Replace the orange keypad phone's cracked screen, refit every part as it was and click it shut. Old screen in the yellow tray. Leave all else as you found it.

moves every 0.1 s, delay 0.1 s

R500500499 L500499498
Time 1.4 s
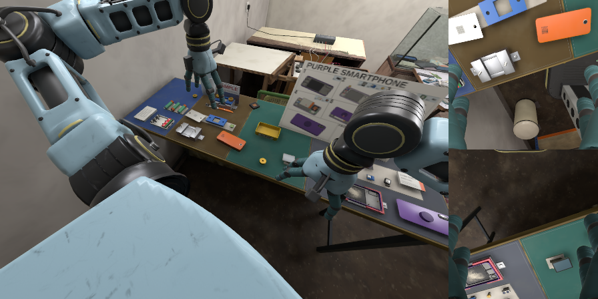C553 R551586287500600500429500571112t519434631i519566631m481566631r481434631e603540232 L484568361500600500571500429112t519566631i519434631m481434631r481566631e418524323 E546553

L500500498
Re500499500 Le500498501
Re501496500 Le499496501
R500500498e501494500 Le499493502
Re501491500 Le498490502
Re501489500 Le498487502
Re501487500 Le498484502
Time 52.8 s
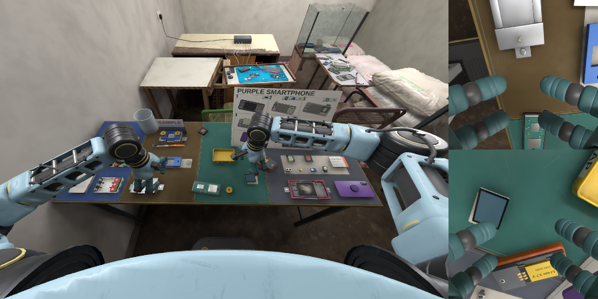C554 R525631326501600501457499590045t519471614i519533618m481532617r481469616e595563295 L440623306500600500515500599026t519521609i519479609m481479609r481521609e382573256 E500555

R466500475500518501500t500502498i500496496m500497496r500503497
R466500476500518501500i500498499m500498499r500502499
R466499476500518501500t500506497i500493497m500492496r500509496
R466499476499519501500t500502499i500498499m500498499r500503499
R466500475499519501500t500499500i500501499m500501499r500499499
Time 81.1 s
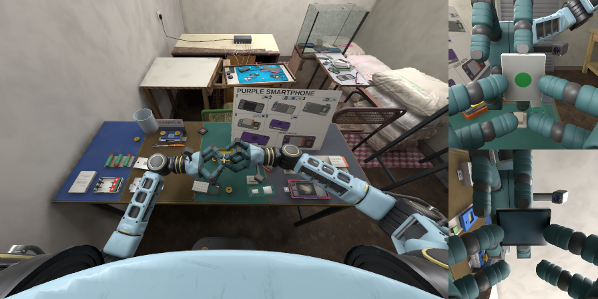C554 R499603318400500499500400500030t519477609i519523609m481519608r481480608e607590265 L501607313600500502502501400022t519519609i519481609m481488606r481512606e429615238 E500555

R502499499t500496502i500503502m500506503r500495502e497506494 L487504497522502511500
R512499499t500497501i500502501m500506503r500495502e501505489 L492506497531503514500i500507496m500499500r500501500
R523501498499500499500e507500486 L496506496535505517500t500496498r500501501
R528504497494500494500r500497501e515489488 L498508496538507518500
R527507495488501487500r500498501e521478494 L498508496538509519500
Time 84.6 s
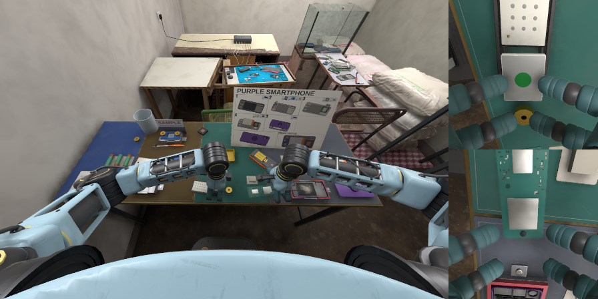C554 R550641305500600500488500599036t519474610i519526610m481526610r481474610e616570271 L494639305499600499514501599022t519519609i519481609m481487606r481513607e421592284 E500555

hold
R500507499 L499507499500501499500
R500515499 L499514499
R499519499 L499517499500502499500
R499517499 L499514499
R500511499 L499511499
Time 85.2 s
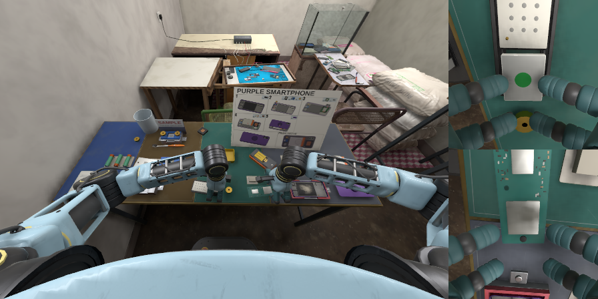C554 R550644305500600500488500599036t519474610i519526610m481526610r481474610e615572271 L494642305500600499515501599022t519519609i519481609m481487606r481513607e421593284 E500555

L499509499
hold
hold
L500501499
hold
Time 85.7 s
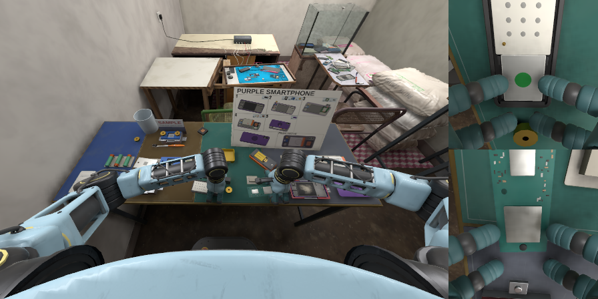C554 R550647305500600500488500599036t519474610i519526610m481526610r481474610e615573271 L494646305500600499516501599022t519519609i519481609m481487606r481513607e421593283 E500555

hold
Rt500504499i500496499m500496499r500504499 Li500506497
Lt500499500i500502499
Lt500501500i500499500m500499500r500501500
R499500499t500502499i500497499m500497499r500503499 Lt500503500i500497500m500497500r500503500
Rt500503498i500494497m500495497r500505497
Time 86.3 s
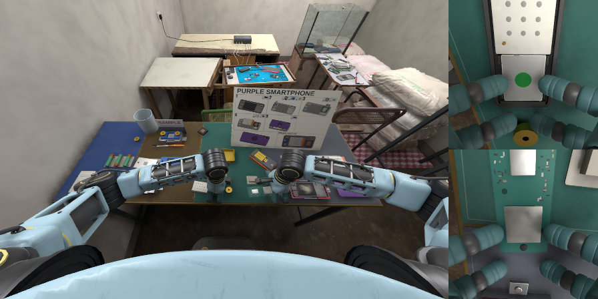C554 R550647305500600500488500599030t519477610i519524610m481522609r481477609e615573271 L494646305500600499516501599023t519520609i519480609m481487606r481514607e421593283 E500555

Rt500505497i500492496m500494496r500507496 Lt500501500i500499500m500495501r500505501
Rr500505497
Rm500498499r500502499 Lm500497501
Rt500504498i500494497m500500501r500500501 L499498499m500498501r500502501
Ri500495498m500502502r500498502 L499494499m500498502r500502501
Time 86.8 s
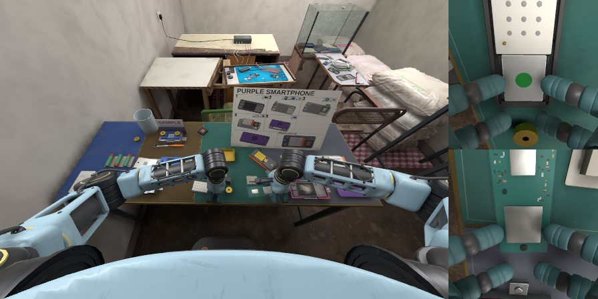C554 R550647305500600500488500599030t519477609i519524609m481517606r481483606e615573271 L494646305500600499516501599026t519521609i519479609m481482607r481519607e421593283 E500555

Rt500503499 L499489499m500498502r500502501
Ri500496498m500502501r500497501 L499489499
Rt500502499i500497499m500502501 Lr500501501
Rm500502501
hold
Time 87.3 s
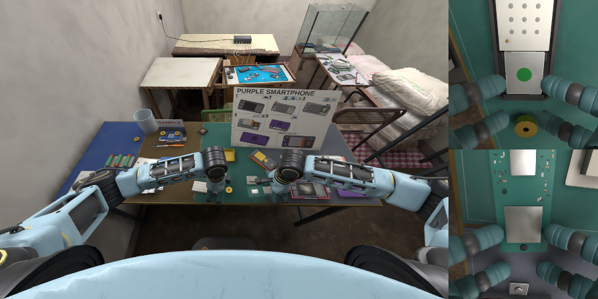C554 R550647305500600500488500599030t519477609i519524609m481519608r481480608e615573271 L494643305500600500516500599026t519521609i519479609m481480609r481521609e420593283 E500555

Ri500496498
Rt500503499i500495498m500499499r500501500
R499498499m500498499 L499494500
R499494499 L497483500
R499484500 L488471500
R497472500 L473461500
R487464500500502500500i500496498m500501500 L457461500
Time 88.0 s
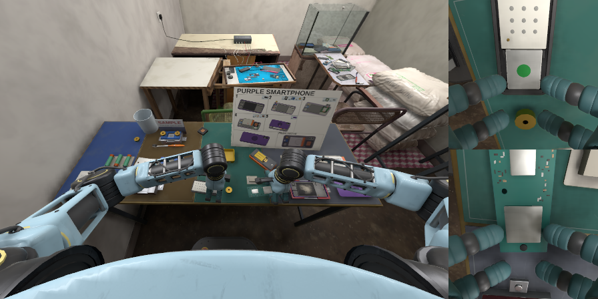C554 R550645305500600500488500599030t519477610i519524609m481518608r481481608e615572271 L493639305500600500516500599026t519521609i519479609m481480609r481521609e419592284 E500555

R472459501500504500500t500502499r500499501 L443469501
R455465502500506500500i500497499m500502501 L433477501
R441476503500508500500 L428483502
R433488504500509500500r500499500e450520544 L426485502
R429495504501510500500e443520542 L427486502
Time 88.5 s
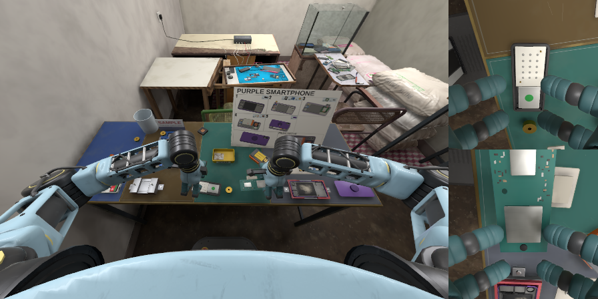C554 R538632306500600500494500600030t519477609i519524610m481520608r481480609e609573278 L472627305501600500516500599026t519521609i519479609m481480609r481521609e401584278 E500555

R428498504501510501500e438518538 L427486501
R428499503501510501500 L428486501
R429503503501510501500i500496498m500499499r500501499 L435487501
R432509503501509501500 L446489501
R443517503501508501500t500503499 L463492500
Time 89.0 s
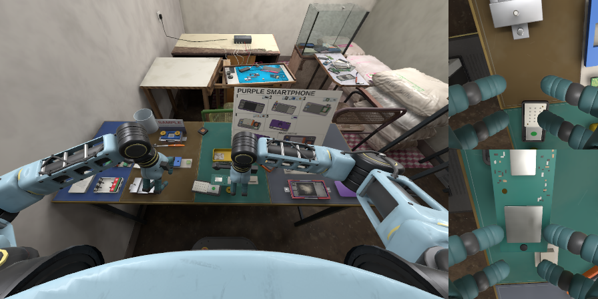C554 R511631308500600500508500600030t519477609i519524610m481520608r481480608e586580293 L444622306501600500516500599026t519521609i519479609m481480609r481521609e382568261 E500555

R461524502i500495498 L479495500
R478523501501503501500
R491516500
hold
L501500499501500500500
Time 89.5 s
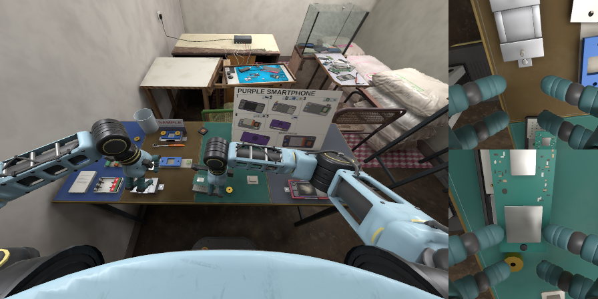C554 R495638308500600501515499599030t519477610i519524610m481519608r481480608e571585295 L435620306500600499516500599026t519521609i519479609m481480609r481521609e378562255 E500555

Ri500496498
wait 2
Rm500501500
hold
R502500499t500502499
R503500499 L502499499
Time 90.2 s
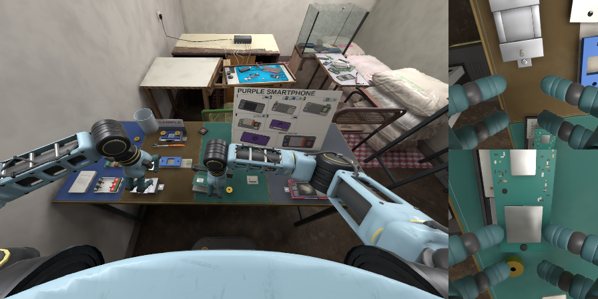C554 R495639308500600501515499599030t519477610i519524610m481520608r481480608e570585295 L435620306500600500516500599026t519521609i519479609m481480609r481521609e378562255 E500555

Rm500499500
Rt500503498i500495498
hold
hold
R500505493
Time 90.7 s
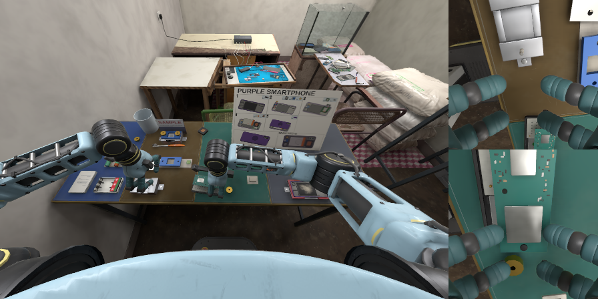C554 R495639308500600501515499599030t519477609i519524610m481519608r481480608e571585295 L435620306500600500516500599026t519521609i519479609m481480609r481521609e378562255 E500555

R499510488
R499513486
R499512489
R500510494
R500508497
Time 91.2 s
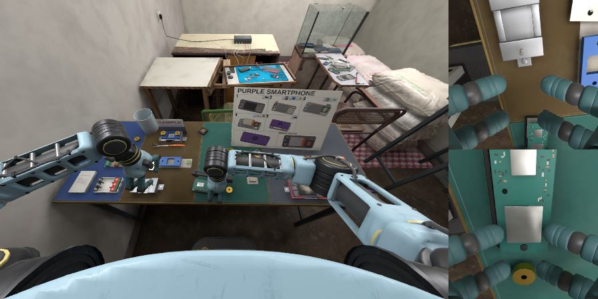C554 R495643305500600501515499599030t519477609i519524610m481519608r481480608e571587293 L435620306501600500516500599026t519521609i519479609m481480609r481521609e378562255 E500555

R501505499
R501503499
R501501499
hold
hold
Rt500502499i500496498
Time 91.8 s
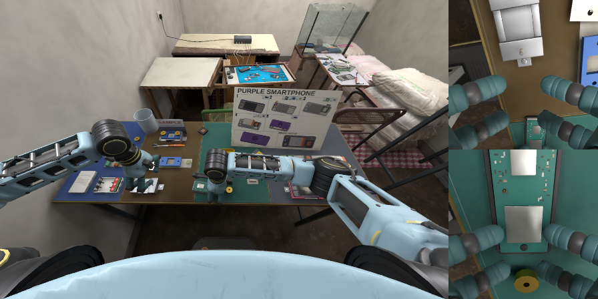C554 R495645305500600501515499599030t519477609i519524610m481519608r481480608e571588293 L435620306501600500516500599026t519521609i519479609m481480609r481521609e378562255 E500555

Rt500501500i500499499
Rt500499500i500501500m500501500r500499500
Rt500497501i500503501m500503500r500497500
Rm500504500r500496500
Ri500502501m500505502r500496502
Rr500496502
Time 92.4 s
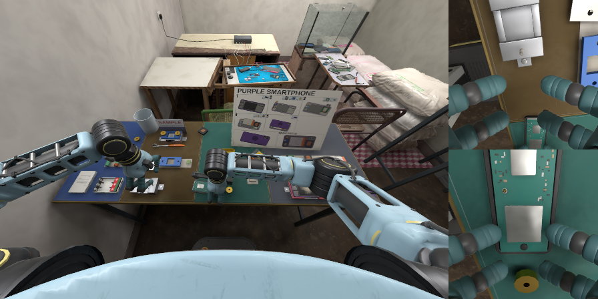C554 R495645305500600501515499599035t519475610i519526610m481522608r481478608e571588293 L435620306501600500516500599026t519521609i519479609m481480609r481521609e378562255 E500555

hold
Ri500500499
Rm500501501
R501499499
R501494499
R501489499e500494504
R501489499
